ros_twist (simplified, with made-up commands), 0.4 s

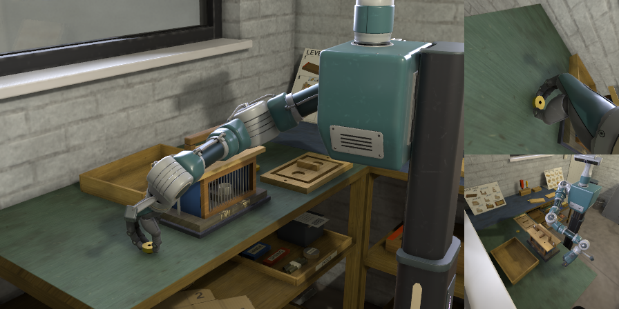R 461 223 871, -2 -22 -98, 99 -11 0, 25, tips 16 27 124, 24 67 125, 6 67 125, -10 43 56, -22 42 51. Base. Camera -316 1100 1486, 50 -80 -33, -85 -53 -1

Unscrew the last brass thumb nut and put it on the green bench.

twist: {linear: {x: 0.001, y: -0.004, z: -0.002}, angular: {x: 0.00, y: 0.00, z: 0.00}}
gripper: {position: 0.010}
thumb: {thumb_x: 0.000, thumb_y: 0.000, thumb_z: 0.000}
index: {index_x: 0.000, index_y: 0.000, index_z: 0.000}
middle: {middle_x: 0.000, middle_y: 0.000, middle_z: 0.000}
ring: {ring_x: 0.000, ring_y: 0.000, ring_z: 0.000}
little: {little_x: 0.000, little_y: 0.000, little_z: 0.000}
cmd_vel: {linear: {x: 0.000, y: 0.000}, angular: {z: 0.000}}
